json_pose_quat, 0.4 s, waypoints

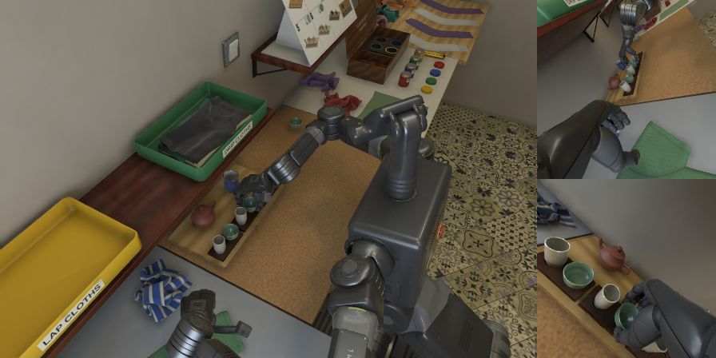R 484 -8 55, 3 1 -100, 99 16 3, 42, tips 15 19 124, 21 74 126, 4 78 126, -13 72 122, -27 73 109. L 349 393 124, 6 -8 -99, -56 82 -10, 46, tips 15 -16 124, 21 -77 125, 4 -78 125, -13 -78 122, -28 -80 109. Base. Camera 13 690 1047, 35 -60 -72, -87 -49 0
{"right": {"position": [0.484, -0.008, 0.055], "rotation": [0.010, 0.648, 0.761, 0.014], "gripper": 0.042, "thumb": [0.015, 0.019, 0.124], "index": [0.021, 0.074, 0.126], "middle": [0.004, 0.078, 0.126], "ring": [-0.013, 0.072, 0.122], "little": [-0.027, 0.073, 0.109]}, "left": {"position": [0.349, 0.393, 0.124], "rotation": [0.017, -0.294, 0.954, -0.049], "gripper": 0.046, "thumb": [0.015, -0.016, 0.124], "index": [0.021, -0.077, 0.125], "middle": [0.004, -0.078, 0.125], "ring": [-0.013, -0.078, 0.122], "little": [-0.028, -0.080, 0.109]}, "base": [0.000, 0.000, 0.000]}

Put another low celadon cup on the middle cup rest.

{"right": {"position": [0.483, -0.008, 0.051], "gripper": 0.027, "thumb": [0.015, 0.023, 0.124], "index": [0.020, 0.073, 0.125], "middle": [0.005, 0.076, 0.125], "ring": [-0.013, 0.071, 0.122]}, "left": {"thumb": [0.015, -0.017, 0.124], "middle": [0.004, -0.077, 0.125]}}
